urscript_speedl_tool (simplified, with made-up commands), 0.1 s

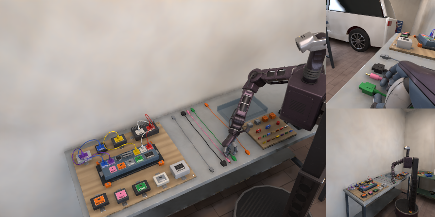R 304 1304 1083, 18 83 -53, -90 -8 -43, 8, tips 14 24 90, 15 54 92, 6 37 63, -8 34 55, -18 33 50. Base. Camera 1311, -4 65 75, 100 6 0

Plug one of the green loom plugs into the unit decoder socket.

speedl(in_tool([0.000, 0.001, 0.012, 0.00, 0.00, 0.00]), a=5)
rq_move(228)
set_thumb([0.000, 0.000, 0.000])
set_index([0.000, 0.000, 0.000])
set_middle([0.000, 0.000, 0.000])
set_ring([0.000, 0.000, 0.000])
set_little([0.000, 0.000, 0.000])
set_base([0.000, 0.000, 0.00])
